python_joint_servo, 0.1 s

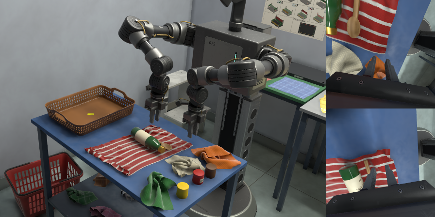R joints 104 12 -119 114 -65 2 101, 445 -126 69, 1 -7 -100, -100 3 -1, 26. L joints 100 10 -112 119 -68 0 106, 410 82 72, 0 0 -100, -100 1 0, 26. Torso joints 705. Base. Camera 1591 918 947, -67 -58 -47, -68 73 7
right.servo_j([1.812, 0.214, -2.076, 1.997, -1.131, 0.042, 1.759])
right.gripper.move(0.026)
left.servo_j([1.748, 0.169, -1.949, 2.068, -1.186, -0.004, 1.855])
left.gripper.move(0.026)
torso.move(0.705)
base.move(0.000, 0.000, 0.000)

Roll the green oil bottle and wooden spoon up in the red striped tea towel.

right.servo_j([1.803, 0.285, -2.110, 2.082, -1.080, -0.021, 1.741])
left.servo_j([1.723, 0.143, -1.959, 2.044, -1.180, -0.026, 1.856])
